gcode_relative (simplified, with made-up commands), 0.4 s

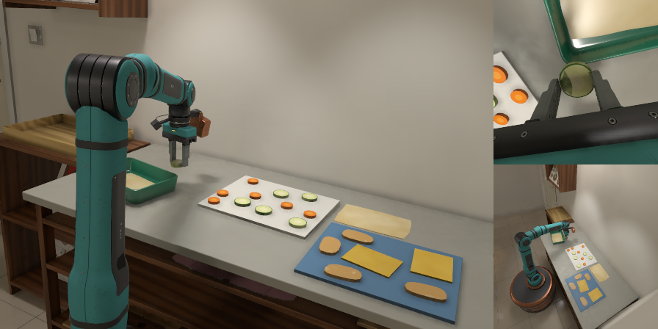R 643 161 100, 0 -1 -100, 25 97 0, 46. Camera -574 -574 600, 87 35 -33, 40 -92 7

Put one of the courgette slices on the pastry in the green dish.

G91 G1 X-39.4 Y86.1 Z-0.2 A0.0 B0.0 C0.0 S44.4
